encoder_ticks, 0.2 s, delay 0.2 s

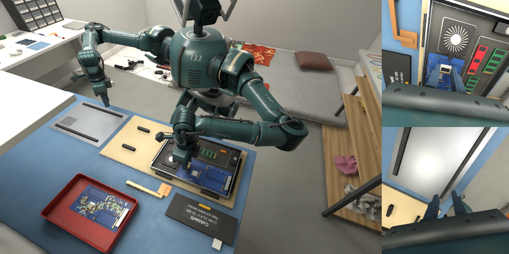R joints 105 58 -96 117 -81 92 -91, 401 -238 91, 1 0 -100, -51 -86 -1, 30. L joints 86 58 -81 115 90 -97 -18, 408 244 53, -1 1 -100, -97 -26 1, 25. Torso joints 245. Base. Camera 688 481 637, -54 -42 -73, -62 78 0
3243,2711,951,3376,1132,3092,1012,30,3025,2709,1126,3360,3078,948,1846,25,245,0,0,2048

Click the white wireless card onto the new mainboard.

3243,2711,951,3376,1132,3091,1012,30,3018,2696,1122,3346,3066,957,1844,0,245,0,0,2048
